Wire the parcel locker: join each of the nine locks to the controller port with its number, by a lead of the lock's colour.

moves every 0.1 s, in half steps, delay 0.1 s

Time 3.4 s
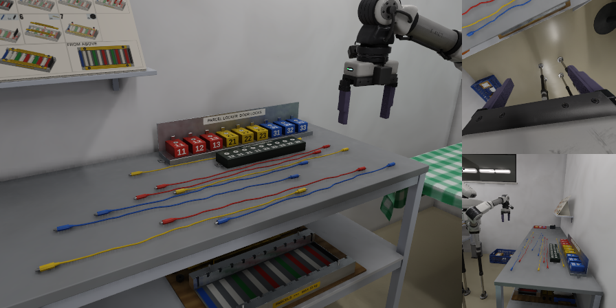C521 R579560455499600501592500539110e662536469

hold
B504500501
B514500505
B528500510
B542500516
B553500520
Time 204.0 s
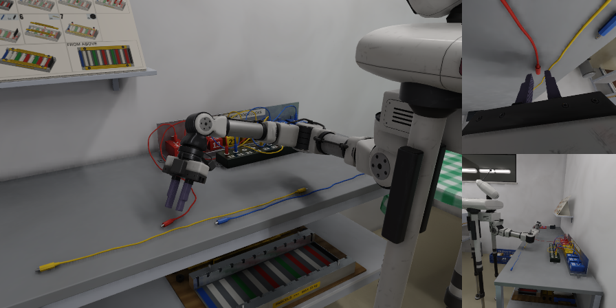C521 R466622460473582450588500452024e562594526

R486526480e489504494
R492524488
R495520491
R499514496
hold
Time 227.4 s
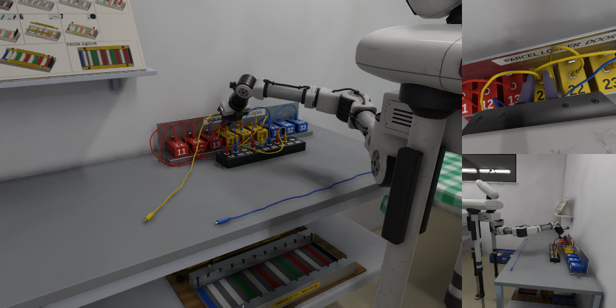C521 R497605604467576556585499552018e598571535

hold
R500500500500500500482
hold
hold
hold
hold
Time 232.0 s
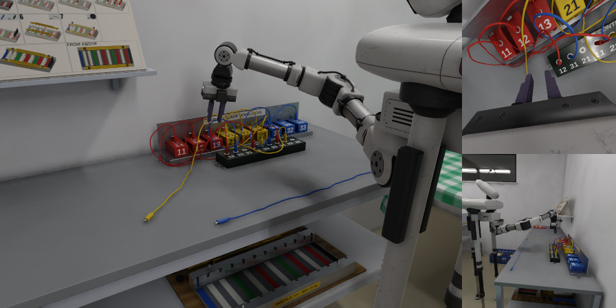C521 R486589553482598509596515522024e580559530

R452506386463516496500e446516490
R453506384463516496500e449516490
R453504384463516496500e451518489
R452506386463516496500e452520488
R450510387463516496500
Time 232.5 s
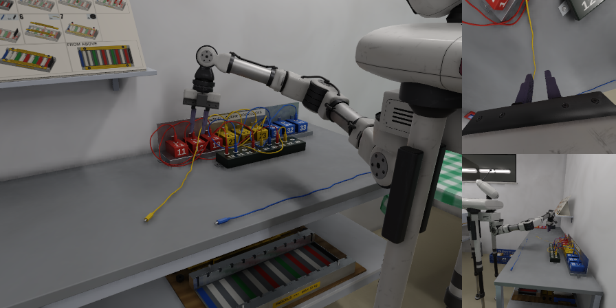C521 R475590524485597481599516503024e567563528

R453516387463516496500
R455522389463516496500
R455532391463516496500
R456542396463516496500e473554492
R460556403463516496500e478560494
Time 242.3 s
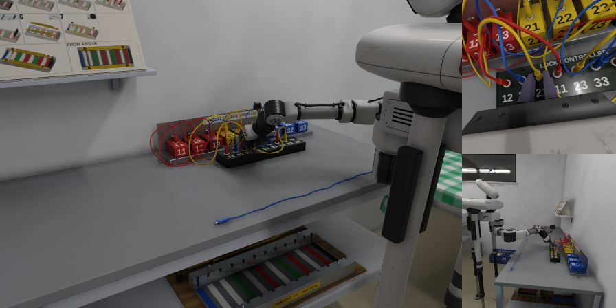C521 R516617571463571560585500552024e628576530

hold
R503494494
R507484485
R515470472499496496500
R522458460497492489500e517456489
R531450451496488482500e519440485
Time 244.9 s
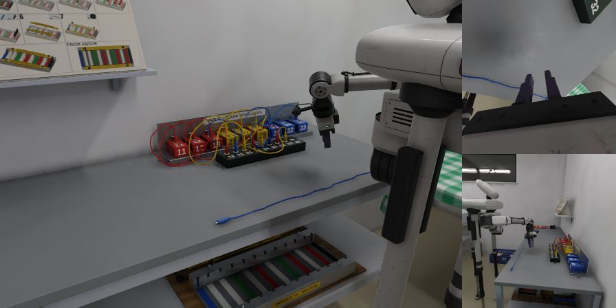C521 R589607548529590533496467594024e660547502

R586508498492478466500e530508471
R584508498494478467500e533520474
R584510498492480469500
R585508499494480467500
R585508499492478466500
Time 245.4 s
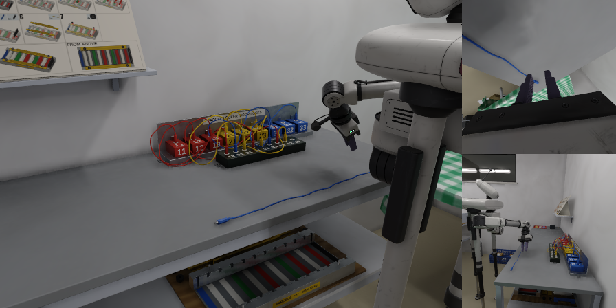C521 R611609548547581534470478593024e667548494

R584508498492478466500e529500458
R582508499492478466500e534514460
R578514500494480470500
R569522500494482473500
R550528500495486480500
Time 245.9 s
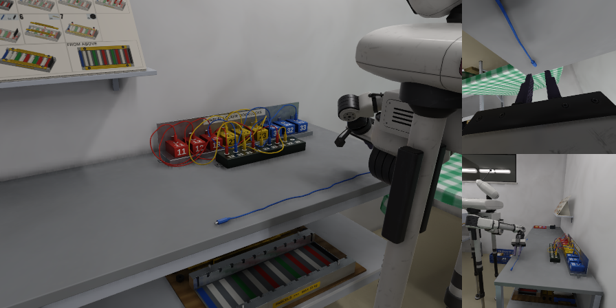C521 R631612548561568540449495586024e674549484

R524532499
R506528500500498497500
hold
hold
hold
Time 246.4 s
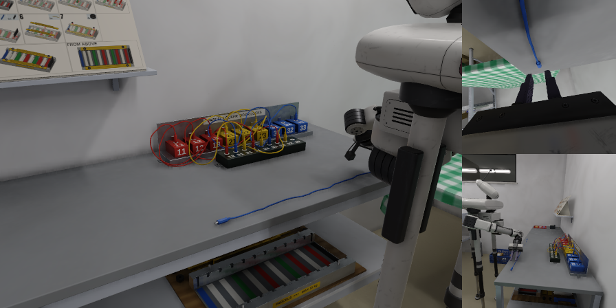C521 R636617548564564542445500583024e674550484

hold
hold
R510506507
R522512515
R535520522500502500500
R540524525
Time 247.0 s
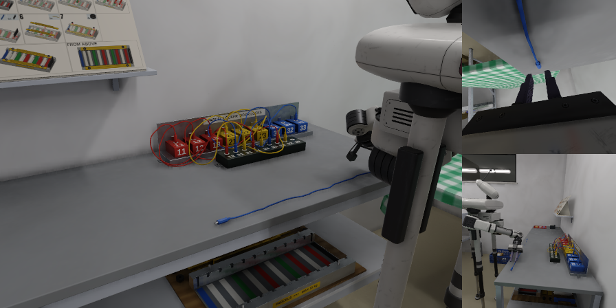C521 R640619551564564542445500584024e675551483

R536526524
R525526518
R515524510
R508522506
R504514502
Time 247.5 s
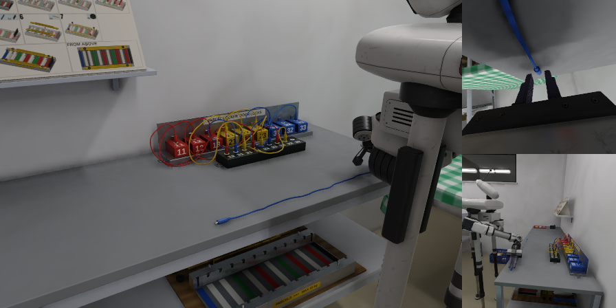C521 R646626555564564542446500584024e677555482

hold
hold
R500500500500500500476
hold
hold
hold
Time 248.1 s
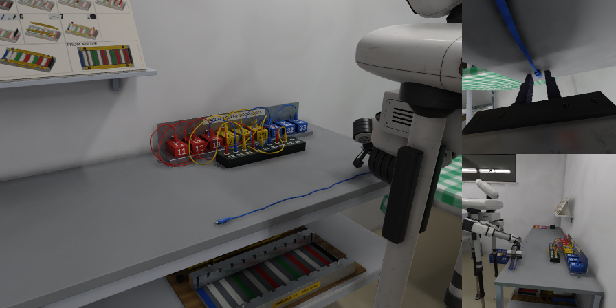C521 R646627555564564542446500584013e677555482

hold
hold
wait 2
R500484500501504504500
R499468501503506509500
R497446506502510514500
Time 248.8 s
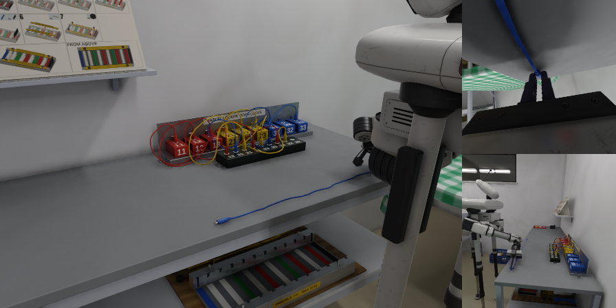C521 R646624555563566541447498585011e678555481

R491432511504514518500e500476480
R480428522505520526500e494480497
R464436534508522528500
R452446546508522531500
R449454551508524531500
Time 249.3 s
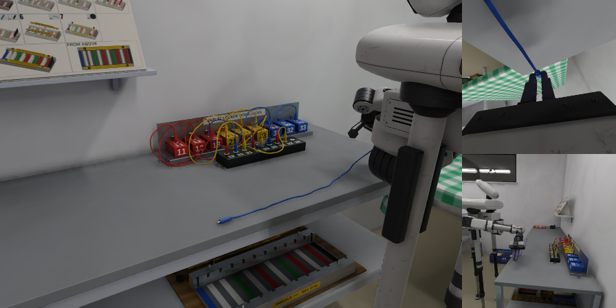C521 R639608561554577535464484592011e676552482

R448456552508524531500
R448458553508522531500e473504547
R446460554508522531500e472502546
R446460554508524531500e471506547
R444462554508524531500e469510549
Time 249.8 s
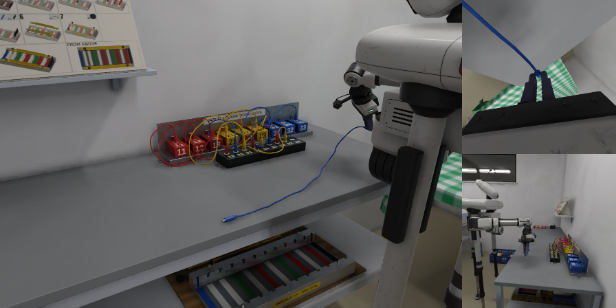C521 R626597574538588530490472595011e669553495

R444466554508522531500e469506543
R443470557508522531500
R443472557508522531500
R441476557508524531500
R441478557508524531500e464510540
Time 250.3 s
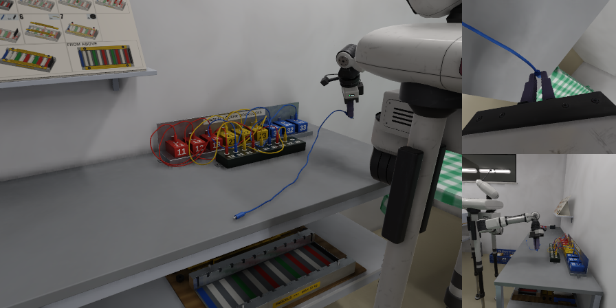C521 R611589588518594530518467593011e660556506

R439482558508522531500e462508539
R441484559509522530500e462510536
R438486559509524530500e461518537
R438488559508524531500e461516534
R438490559509522533500e462516533
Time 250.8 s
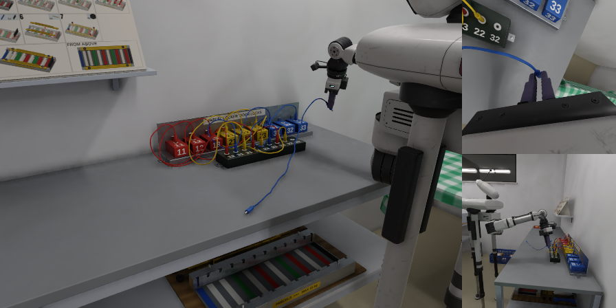C521 R596585603499594534545470584011e650559516

R439494561509522533500e462516530
R439496561508524531500
R438494562508524531500
R436492561508524531500
R439494561509522530500
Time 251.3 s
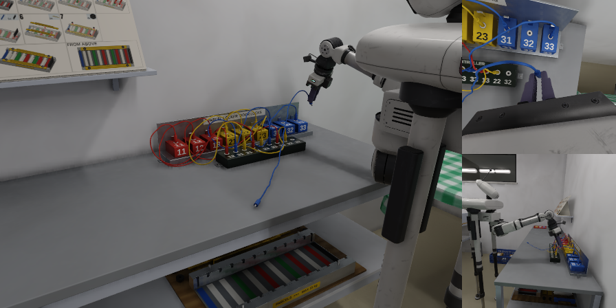C521 R580584618481589542568481571011e639564524

R439494561509522530500e457514522
R438498562509524533500e457514522
R438508562508524531500e456520520
R442524561508522528500e457528522
R456552547507514521500e474538516
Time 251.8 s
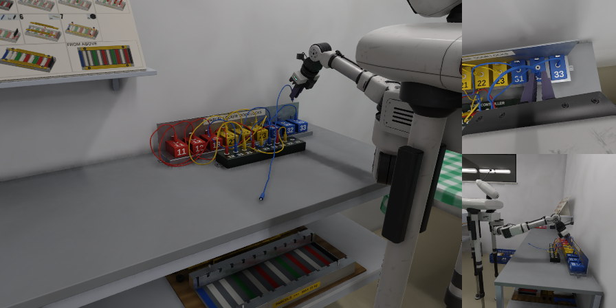C521 R564585634468579552583497555011e627568530

R471574533505508511500
R487580518
R491572511
R498556504500500500500
R499542501
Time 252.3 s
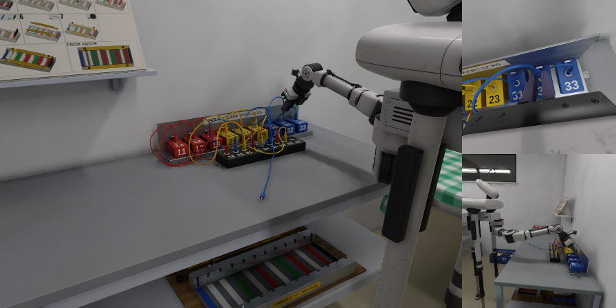C521 R560602639466576555585501552011e626579531

R501522499
hold
hold
R500500500
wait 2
R499510501499500501500
R499518501
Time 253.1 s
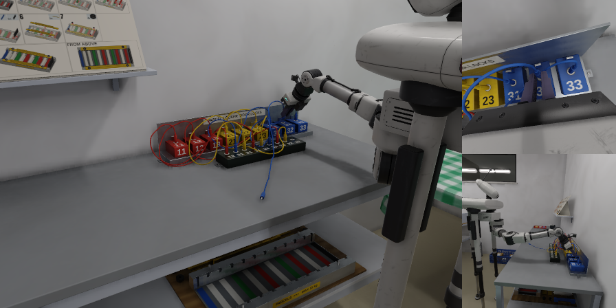C521 R560605639466576555585501552011e626581531

R497524500500500503500
R499522499
R500522500
R500524500e503502500
R500530500e501504499
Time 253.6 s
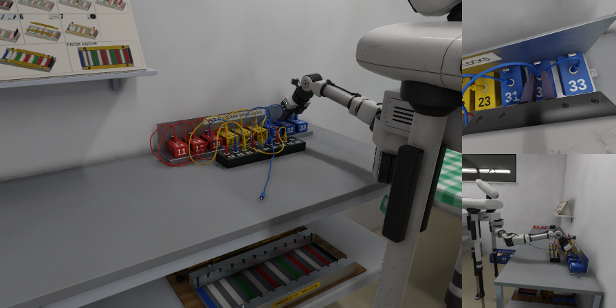C521 R560609639465575555585502552011e627583531

R500534500
R500534500
hold
R500524500
R499514501
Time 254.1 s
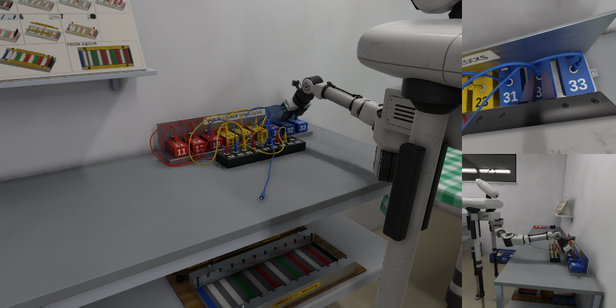C521 R560611639464574556585502552011e628584530

R499504501
R499500501
R500498500
hold
hold
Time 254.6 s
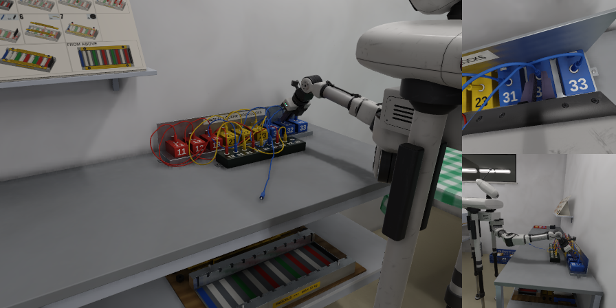C521 R560611639465576555585502552011e627583531

hold
hold
R500506500
R500514500
R499520501
R499528501
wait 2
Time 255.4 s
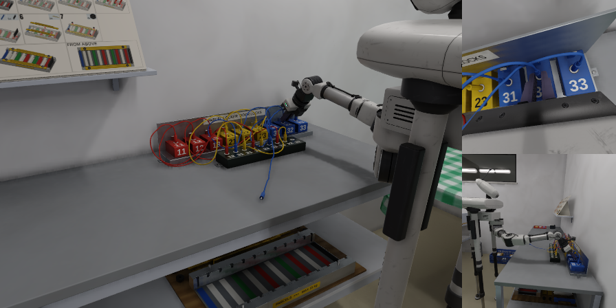C521 R560611639464575556585502552011e628585531

R500520500
R500512500
R500506500
R500500500
R500498500
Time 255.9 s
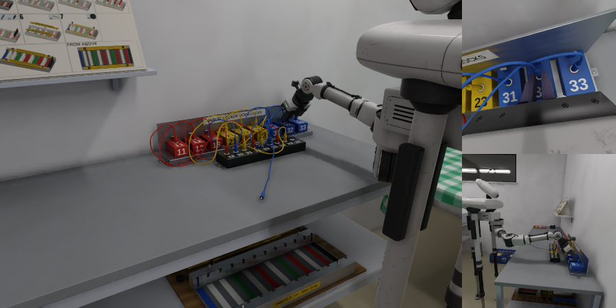C521 R560611639465576555585502552011e627584531

hold
hold
hold
hold
R500498500500500500513
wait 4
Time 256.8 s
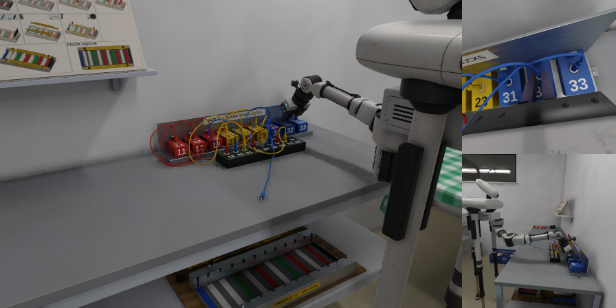C521 R560610639465576555585502552020e626583531

R500502500
R503496497
R507484487
R515462478496502498500
R518440472489504500500
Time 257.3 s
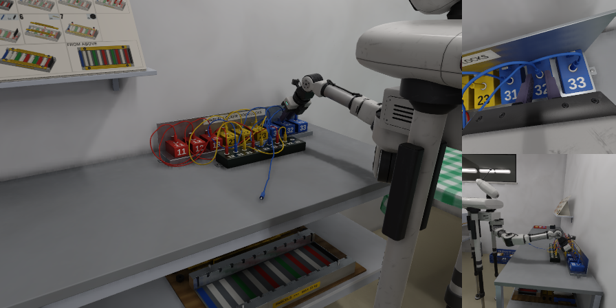C521 R562607637466577554586502552024e629582530

R516420465479508498500e496440498
R515412455472512496500e484426501
R506422439466514494500e477426502
R492446419463516493500e484444498
R480474400462516495500e497466494
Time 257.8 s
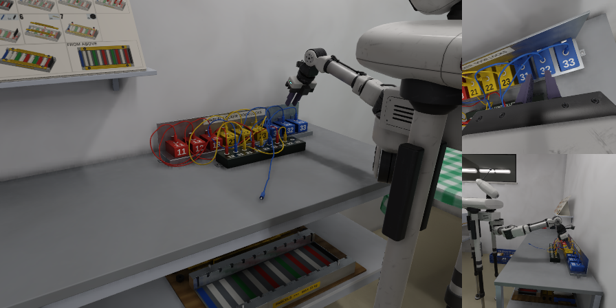C521 R564589623473589537591510541024e626567530

R472496386462516495500e506484494
R466504380462516495500e507492496
R463508377463514493500e504496499
R462508379463514496500e503496500
R462508379463514496500
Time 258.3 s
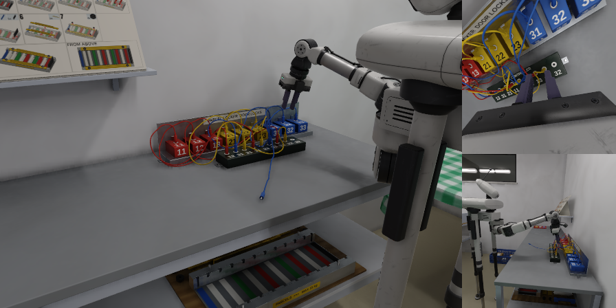C521 R556589594481598511596516525024e628564529

R465508379462516495500e503492497
R463510377462516495500e502476496
R462510379462516495500e504464490
R462514379463514496500e504478493
R465518379462514495500e504504499
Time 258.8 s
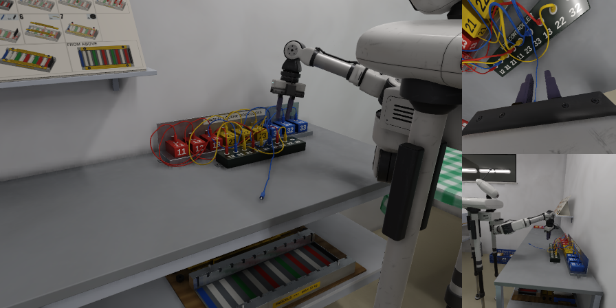C521 R547591564485597483599516506024e629559527

R463524380462516495500e501520504
R462530382460516496500e503528506
R463534383463516496500e503532506
R465540385463516496500e501538507
R465546387463516496500e501546507
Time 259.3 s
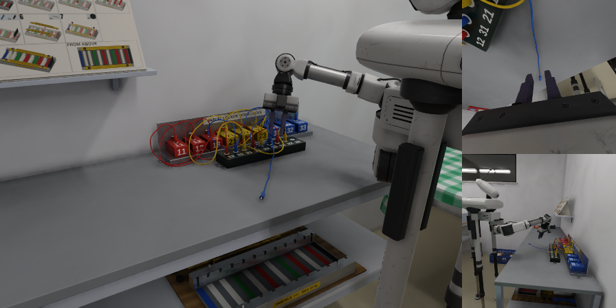C521 R539598535486589456599511489024e630565528

R466550389462514495500e500562508
R466552392463514496500e497572508
R468554400466514496500
R474554417472512496500
R483550444480508500500
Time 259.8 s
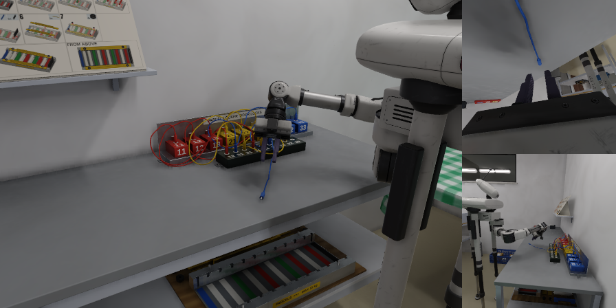C521 R531611509483574435597501475024e630580530

R491544473
R497532494497502500500
hold
hold
R500500500
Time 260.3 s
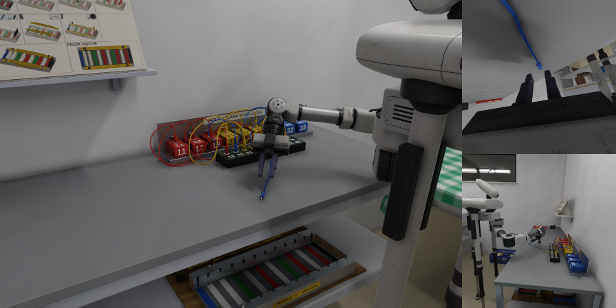C521 R530618506481571432596500473024e630585530

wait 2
R497506489
R494514473
R490522460500498500500
R488526453e496508501
R490528460501498501500
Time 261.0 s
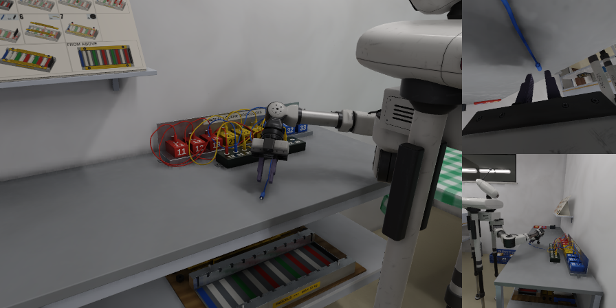C521 R528621499482571432597500474024e629587530

R494526470
R496524482
R497522489
R497516494
hold
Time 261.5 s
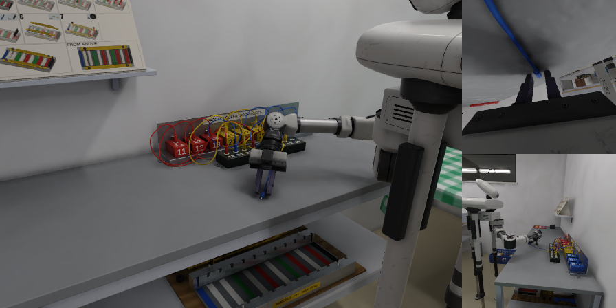C521 R527627494482571432597501475024e628590530

hold
R500498500500500500476
hold
R500500500
hold
hold
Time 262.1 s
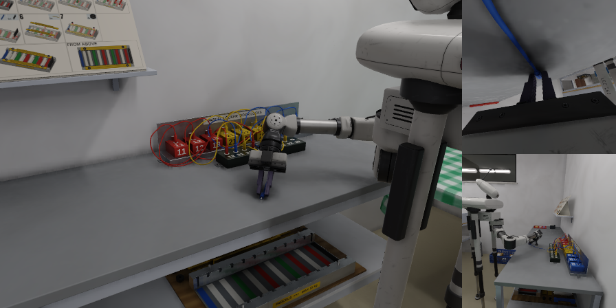C521 R527627494482571432597501475011e628590530

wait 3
R500486500500498500500
R500468500503498500500
R497442503508496500500
R493426507513494502500
R477418525517492503500
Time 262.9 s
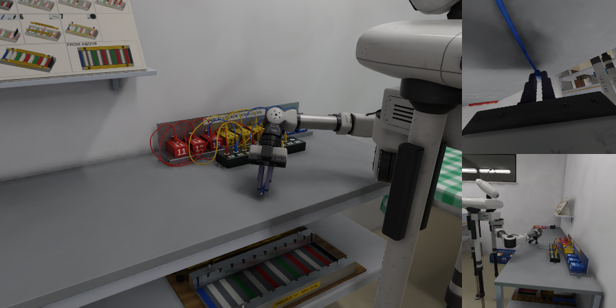C521 R527619495483574434597502477011e626583531

R461420546523492503500
R446430562525490503500
R437440571527490505500e428434508
R432448576527490505500
R430450580528490504500
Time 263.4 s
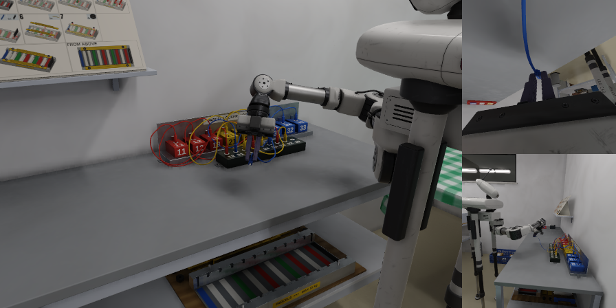C521 R515601508485585449599509486011e611568533

R430452580528490504500
R430454580528490504500e422450491
R430454580528490504500e423450485
R432452582530490505500e420454483
R436452586530488505500e421460478
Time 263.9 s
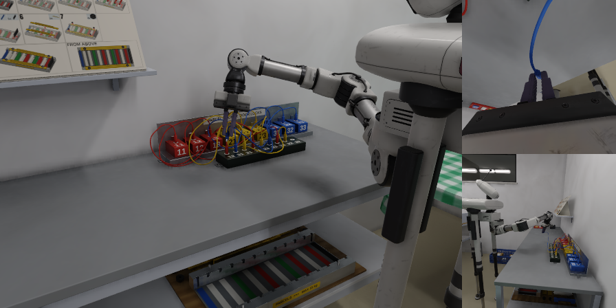C521 R497589528486594468599514498011e590556531

R443454591532488505500e427462476
R461456595535488505500e447464476
R482462597538486505500e469468482
R510468598538486505500e504474490
R535478594538486505500e535480499
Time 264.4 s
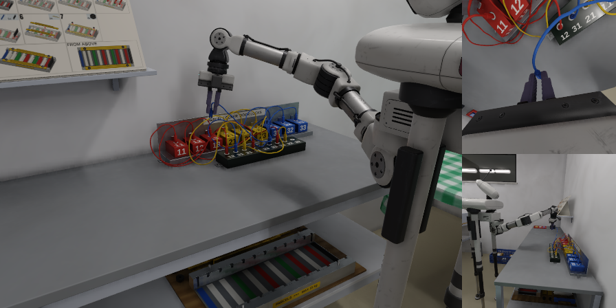C521 R487577550484599494598517513011e578547526

R563488589537486507500e573486507
R580496578535486505500e594504515
R595500567531488504500e606522518
R599504560528490504500e609524512
R602506558525490503500e613518503
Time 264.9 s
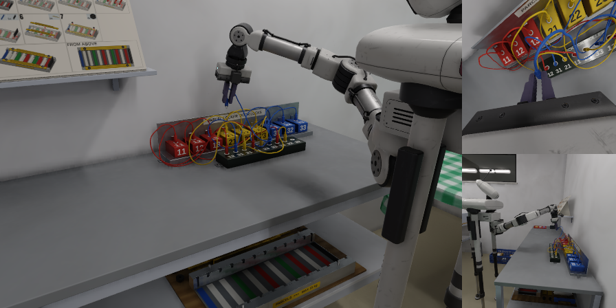C521 R505575570479595521594515529011e601549529

R602506555525490503500e610514494
R601506553525490503500e605516488
R601508553525490503500e607522481
R602508555525490503500e601526478
R602506555525490503500e597530474
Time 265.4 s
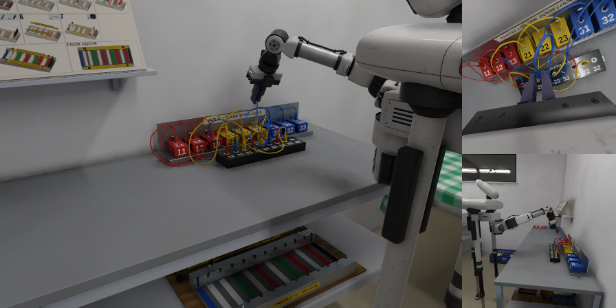C521 R530577584473588540591510540011e628554526

R601504553525490503500e593534470
R599508552525490503500e587536467
R598518550525490503500e583544465
R592532547525492503500e579556464
R574560534520494503500e564564469
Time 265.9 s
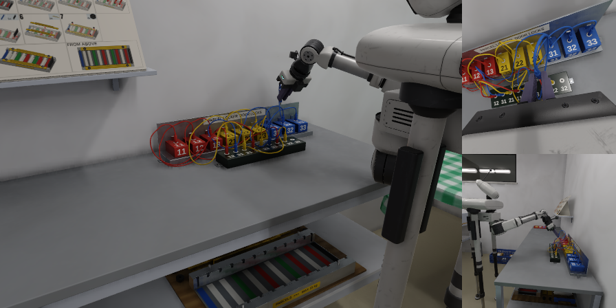C521 R555579597466576555587503550011e650564518

R553584521513496502500e552568473
R528600506506498500500e534562481
R511600497503498500500e523556486
R503588494
R502572496
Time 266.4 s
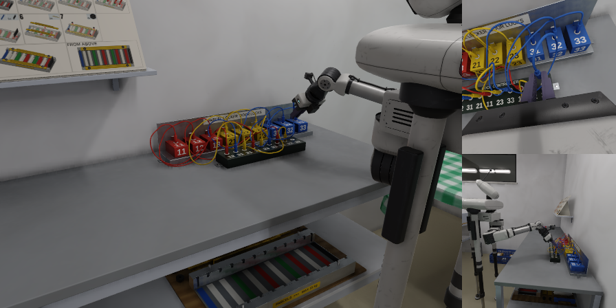C521 R565601601463570561585499553011e659579513

R501552499
R501538499
R500520500
R500508500
hold
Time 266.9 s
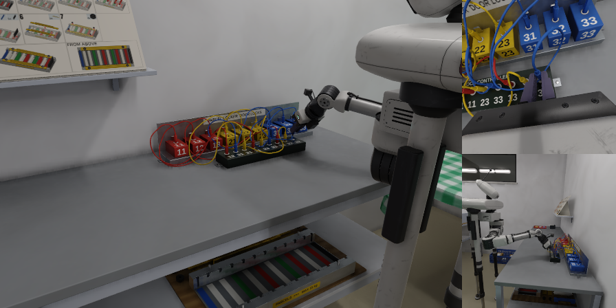C521 R565611601463570561585500553011e659585512

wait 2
R507506499
R511514500
R507518504
R496516510e494500506
R481510518
